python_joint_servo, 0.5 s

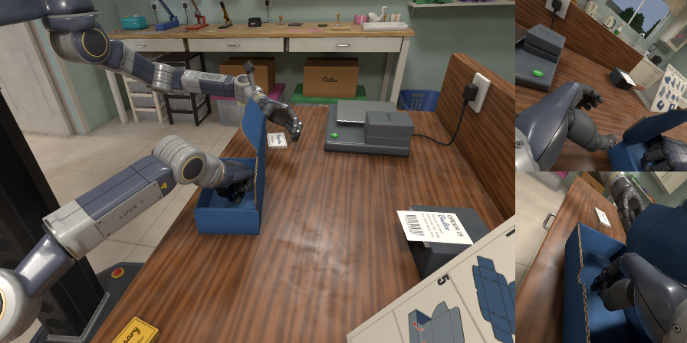R joints 39 48 -83 97 58 -54 -13, 467 10 15, 8 14 -99, 46 88 16, 0, tips 15 52 116, 24 46 124, 4 46 123, -10 44 54, -22 43 50. L joints 67 58 -87 76 131 -43 -3, 567 187 105, 0 -94 -34, -100 0 0, 63, tips 15 -9 124, 21 -87 126, 4 -87 125, -12 -88 122, -28 -94 107. Torso joints 480. Base. Camera 589 -541 448, -10 84 -54, 100 9 -4
right.servo_j([0.677, 0.843, -1.449, 1.689, 1.015, -0.949, -0.229])
right.gripper.move(0.000)
right.move_thumb(0.015, 0.052, 0.116)
right.move_index(0.024, 0.046, 0.124)
right.move_middle(0.004, 0.046, 0.123)
right.move_ring(-0.010, 0.044, 0.054)
right.move_little(-0.022, 0.043, 0.050)
left.servo_j([1.171, 1.012, -1.527, 1.318, 2.286, -0.743, -0.054])
left.gripper.move(0.063)
left.move_thumb(0.015, -0.009, 0.124)
left.move_index(0.021, -0.087, 0.126)
left.move_middle(0.004, -0.087, 0.125)
left.move_ring(-0.012, -0.088, 0.122)
left.move_little(-0.028, -0.094, 0.107)
torso.move(0.480)
base.move(0.000, 0.000, 0.000)

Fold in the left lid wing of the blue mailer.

right.servo_j([0.676, 0.835, -1.462, 1.673, 1.007, -0.950, -0.235])
right.move_thumb(0.012, 0.040, 0.119)
right.move_index(0.027, 0.052, 0.127)
right.move_middle(0.004, 0.052, 0.126)
right.move_ring(-0.010, 0.042, 0.059)
right.move_little(-0.021, 0.040, 0.055)
left.servo_j([1.100, 1.002, -1.544, 1.361, 2.232, -0.628, 0.016])
left.gripper.move(0.039)
left.move_thumb(0.015, -0.026, 0.123)
left.move_index(0.021, -0.074, 0.125)
left.move_middle(0.004, -0.077, 0.125)
left.move_ring(-0.012, -0.080, 0.122)
left.move_little(-0.028, -0.082, 0.109)
torso.move(0.478)
